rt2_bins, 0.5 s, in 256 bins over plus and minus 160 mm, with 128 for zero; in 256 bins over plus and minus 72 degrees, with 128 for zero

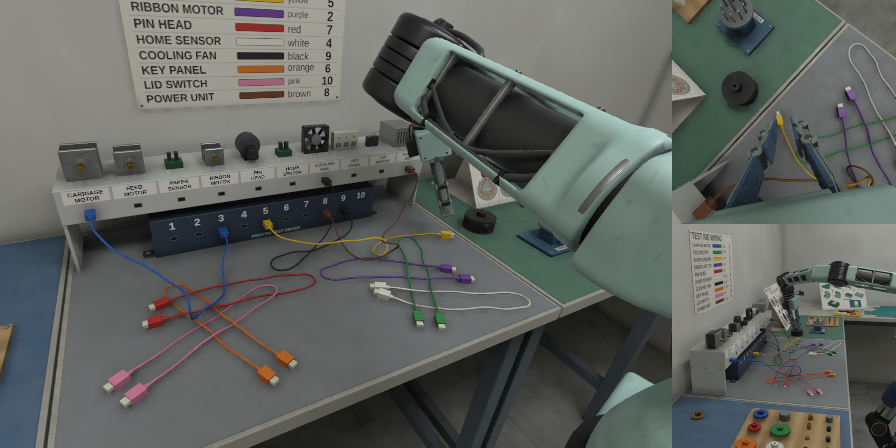R 523 -439 894, -25 -26 -93, -71 71 -1, 26. Base. Camera 87 258 1263, 66 -58 -49, -63 -77 6

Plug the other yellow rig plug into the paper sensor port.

0 130 121 100 99 148 125 207 128 128 128
